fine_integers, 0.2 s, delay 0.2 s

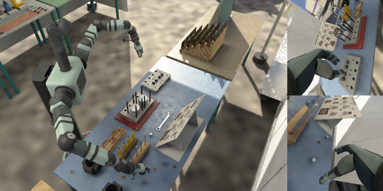R 541 -468 144, 13 -17 -98, 86 51 3, 81, tips 13 -11 103, 20 89 104, 5 90 105, -9 34 56. L 453 478 281, 13 5 -99, -49 87 -2, 23, tips 13 -21 104, 20 -57 106, 6 -57 105, -8 -34 55. Base. Camera 619 -1018 1428, -6 67 -74, 100 8 -1
54116,-46772,14435,14545,25588,-1199,8060,1263,-1060,10321,1968,8895,10429,543,8962,10528,-860,3379,5570,45253,47755,28124,-7619,29037,215,2326,1261,-2128,10430,2028,-5739,10590,563,-5690,10538,-835,-3357,5509,0,0,0

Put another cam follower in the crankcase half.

54791,-46435,13096,14536,25583,-1202,6292,1277,201,10403,1959,7282,10533,538,7685,10525,-858,3380,5560,45220,47763,28159,-7614,29024,204,2336,1248,-2115,10428,2026,-5709,10590,559,-5615,10537,-836,-3370,5486,9,3,0
